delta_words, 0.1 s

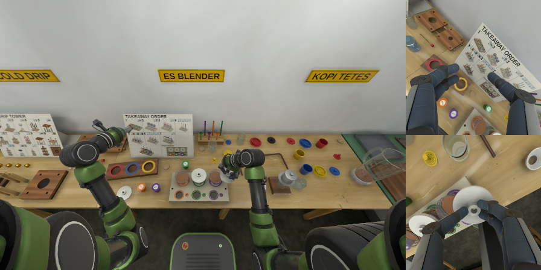R 133 742 327, 0 100 0, 88 -1 -47, 16, tips 0 -18 145, 12 15 146, -12 16 147. L -365 531 414, -25 73 63, 76 -26 59, 51, tips 0 35 145, 12 -34 146, -12 -33 146. Base. Head 0 52. Camera 896, 0 78 62, 100 0 0

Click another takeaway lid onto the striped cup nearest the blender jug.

R left 54 away 10 ccw 3 close 15t500507498i500495498m500493498 L right 0 open 1t500500500i500500500m500500500
